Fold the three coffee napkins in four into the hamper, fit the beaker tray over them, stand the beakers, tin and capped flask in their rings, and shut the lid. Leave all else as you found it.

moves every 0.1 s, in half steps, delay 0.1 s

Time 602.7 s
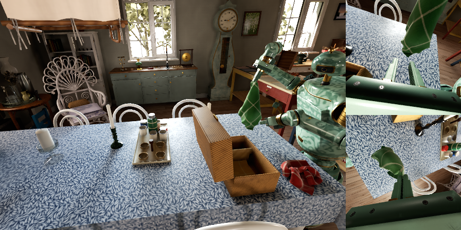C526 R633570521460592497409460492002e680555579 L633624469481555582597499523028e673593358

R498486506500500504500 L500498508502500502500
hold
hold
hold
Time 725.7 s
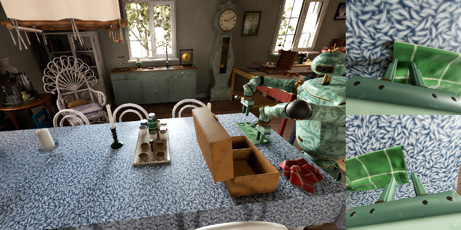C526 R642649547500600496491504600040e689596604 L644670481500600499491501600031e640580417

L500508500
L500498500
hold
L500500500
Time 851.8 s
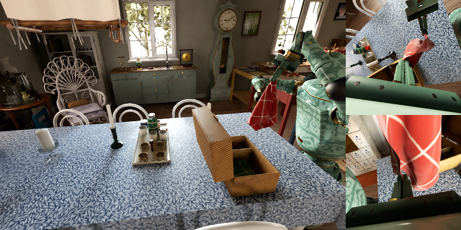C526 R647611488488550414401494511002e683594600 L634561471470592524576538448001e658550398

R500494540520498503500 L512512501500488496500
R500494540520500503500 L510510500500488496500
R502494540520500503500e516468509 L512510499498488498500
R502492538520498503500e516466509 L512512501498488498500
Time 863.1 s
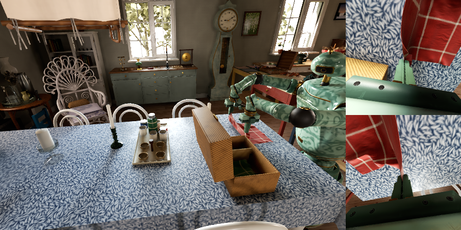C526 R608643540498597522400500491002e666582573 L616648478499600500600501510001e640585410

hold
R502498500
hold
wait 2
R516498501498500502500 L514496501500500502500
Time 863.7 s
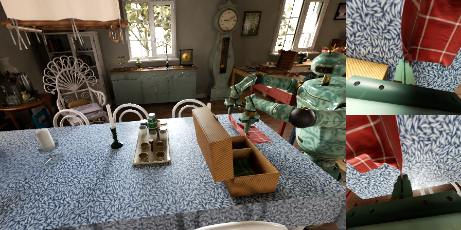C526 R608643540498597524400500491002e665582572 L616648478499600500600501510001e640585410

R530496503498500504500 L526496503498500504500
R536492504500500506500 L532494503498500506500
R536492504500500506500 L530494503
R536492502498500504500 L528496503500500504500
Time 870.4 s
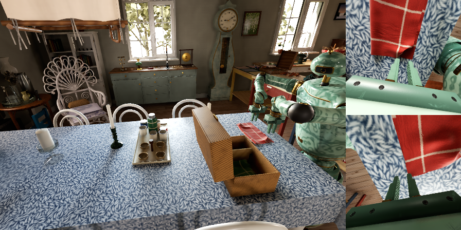C526 R662662547497600501400497492020e695589609 L659651481500600500600500509020e640580412

R486462499498510494500 L496482494
R474462497500518498500 L494488496
R468462495500522498500 L494492494
R468460495500524498500 L494492494
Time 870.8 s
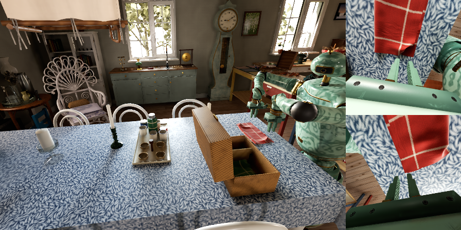C526 R657654546500600500400500503020e694584607 L658648480500600500600500509020e641579411

R468460497500524500500 L494492494
R472464497500520502500 L494492496
R482478499500512502500
R494490498
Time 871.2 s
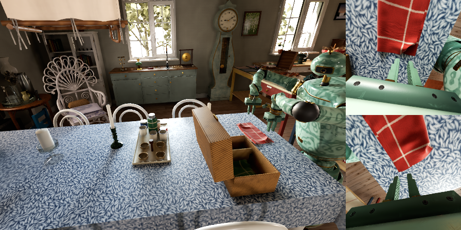C526 R651646546500600500401500517020e692579605 L656647479500600500600500509020e641578409

hold
R502500500500500500500
L500500500500498500509
L496510506500486500500
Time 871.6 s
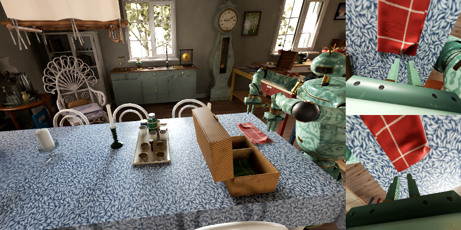C526 R651646546500600500402500518020e692579605 L656647479500600500600500510030e641578409

L493520514500472500500
L491524516500466500500
L493522516500464500500
L493522516500464500500
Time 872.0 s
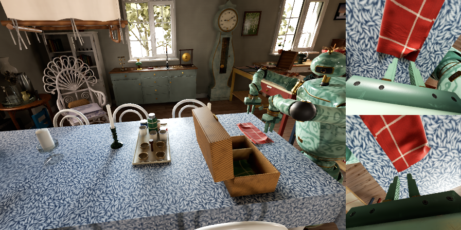C526 R651646546500600500402500518020e692579605 L655651482500600500596500529029e640579412

L493524518500466500500
L491524518502466500500
L491524518502466502500
L493524516500466502500
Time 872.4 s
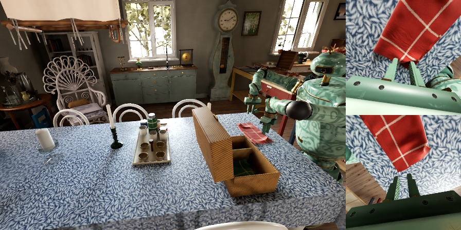C526 R651646546500600500402500517020e692579605 L653657486500600500585500553029e639580417

L493522516500466500500
L491522518500466500500
L491524516502468500500
L496530510502480500500
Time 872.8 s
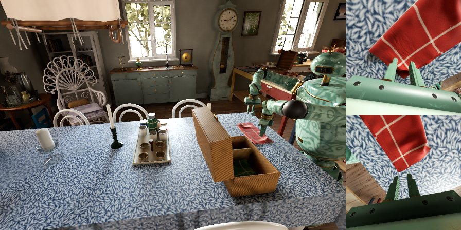C526 R651646546500600500402500517020e692579605 L651662489500600499569501573029e639581422

L500530502
L502518500
L502506500500500500500
hold
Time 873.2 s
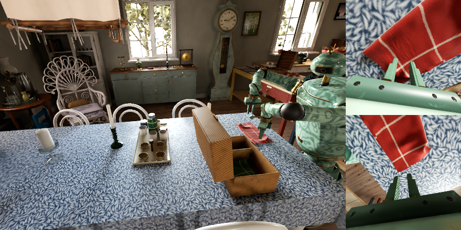C526 R651646546500600500402500517020e692579605 L650667490500600500564500577029e638585424

hold
hold
L500502500
L500506500
L500508500
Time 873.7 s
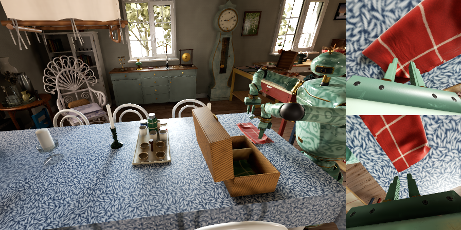C526 R651646546500600500402500517020e692579605 L650668490500600500564500577029e638585424

L500506500
L502506500
L502506500
L500508500
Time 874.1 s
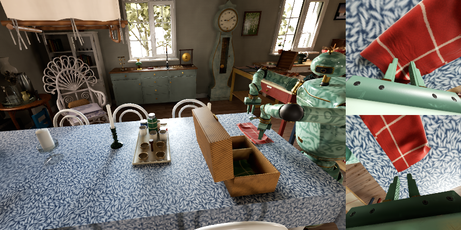C526 R651646546500600500402500517020e692579605 L650670490500600500564500577029e638586425

L500508500
L500498500
hold
L502500500
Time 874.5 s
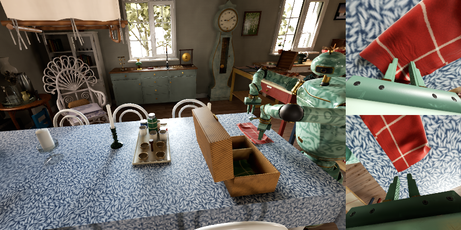C526 R651646546500600500402500517020e692579605 L650670490500600500564500577029e638587425

hold
hold
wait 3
L500502498500500502500
L500504500
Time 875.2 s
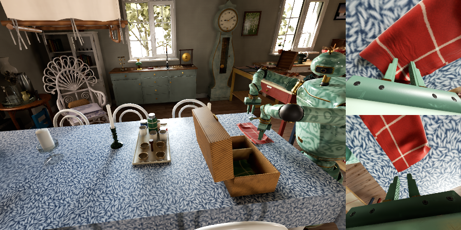C526 R651646546500600500402500517020e692579605 L650670490500600500564500577029e638587425

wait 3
L500506498
hold
L502504500500498498500
hold
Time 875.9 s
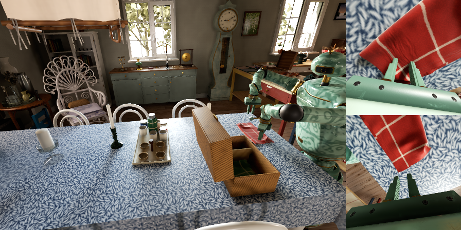C526 R651646546500600500402500517020e692579605 L650670490500600500564500577029e638587425

L500504500502500500500
hold
L502504498500500500500
hold
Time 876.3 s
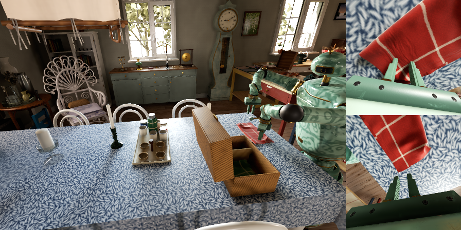C526 R651646546500600500402500517020e692579605 L650670490500600501564500577029e638587424

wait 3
L500506500
L500506500498500500500
hold
hold
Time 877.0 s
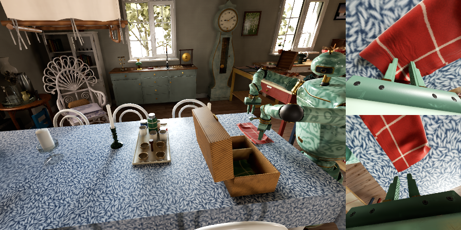C526 R651646546500600500402500517020e692579605 L650670490500600500564500577029e638587425

hold
hold
L502504498500502500500
hold
L500506500
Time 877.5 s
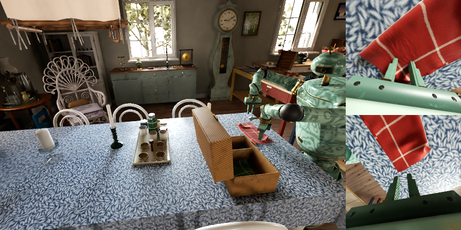C526 R651646546500600500402500517020e692579605 L650670490500600500564500577029e638587425

L500506500502500500500
hold
hold
L502506500500500500496
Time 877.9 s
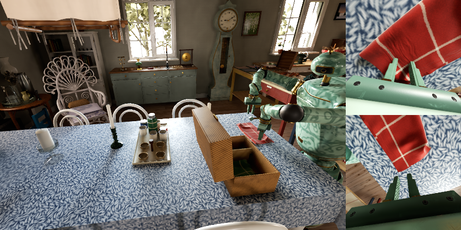C526 R651646546500600500402500517020e692579605 L650670490500600501564500577029e638587424

hold
L500504500500500500497
hold
L500504498500500500496
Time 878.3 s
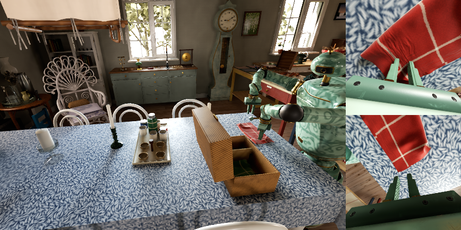C526 R651646546500600500402500517020e692579605 L650670490500600500564500577023e638587425

L502506498
L502506500500500500497
hold
L500504498500500500496
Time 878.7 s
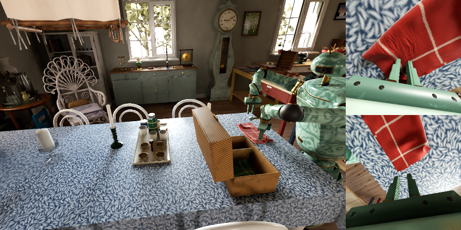C526 R651646546500600500402500517020e692579605 L650670490500600500564500576016e638587425

hold
L500506500500500500497
hold
hold
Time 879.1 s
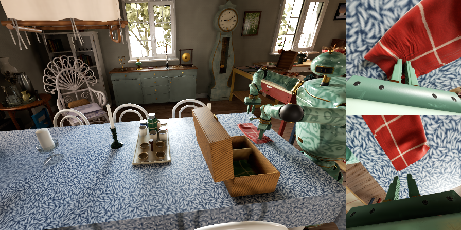C526 R651646546500600500402500517020e692579605 L650670490500600500564500576009e638587425

L502504500500500500497
hold
L500506498500500500505
L500506498500500500504
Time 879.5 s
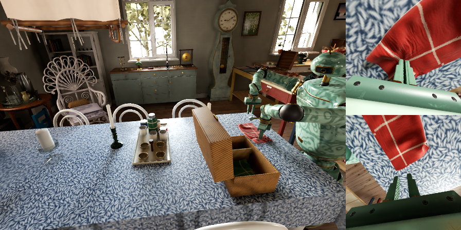C526 R651646546500600500402500517020e692579605 L650670490500600500564500576003e638587425

hold
L502504500500500500497
hold
L500506500500500500507
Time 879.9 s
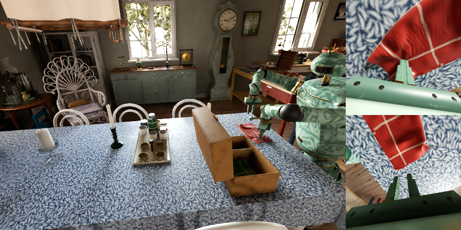C526 R651646546500600500402500517020e692579605 L650670490500600500565500576000e638587425

hold
L502504498500500500495
hold
L500506500
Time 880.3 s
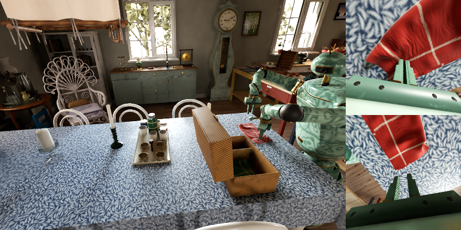C526 R651646546500600500402500517020e692579605 L651670490500600500565500576000e638587425

hold
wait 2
L500496500
L500494498
L502490500
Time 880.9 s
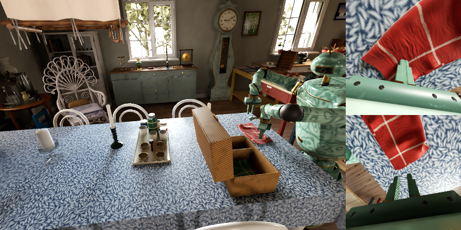C526 R651646546500600500402500517020e692579605 L650670490500600500565500576000e638586424

L502486500500498500500
L502486500
L500486498500498500531
L494482494500488500500
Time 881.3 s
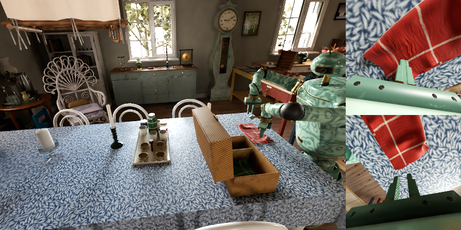C526 R651646546500600500402500517020e692579605 L650667490500600500564500577006e638584424

L489478488500476500500
L487476487500470500500
L485476487500468500500
L485476489500468500500
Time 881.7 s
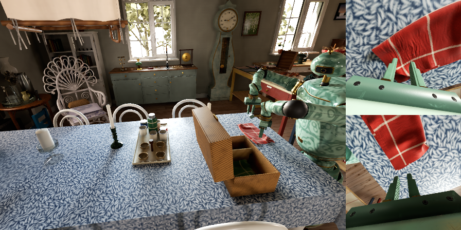C526 R651646546500600500402500517020e692579605 L648663488500600500549500587031e639581422

L487478489500472500500
L494486492500482500500
hold
hold
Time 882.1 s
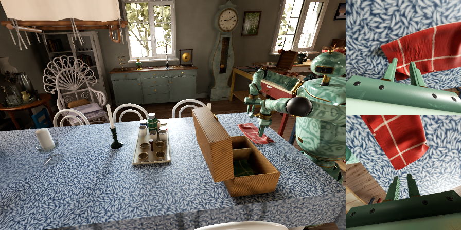C526 R651646546500600500402500517020e692579605 L646659486500600500534500594031e640576419

L502504494500488500500
L501506488500476500500
L501508486500472500500
L503508486500472500500
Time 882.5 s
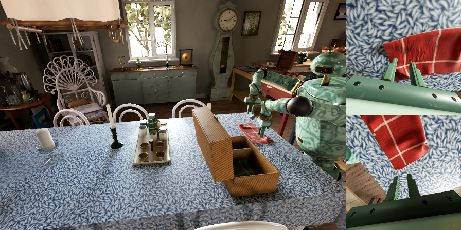C526 R651646546500600500402500517020e692579605 L646660485500600500523500597031e640576419

L503510486498470498500
L503510486498472498500
L503508486500472500500
L503510486500474500500
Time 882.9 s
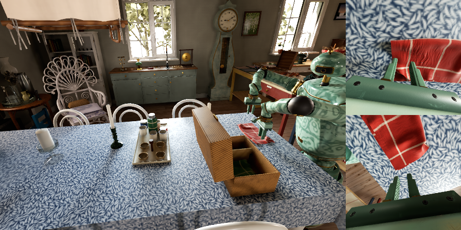C526 R651646546500600500402500517020e692579605 L646663481501600499499501600031e641575417

L502520492500482500500
L500528498
L500520500
hold
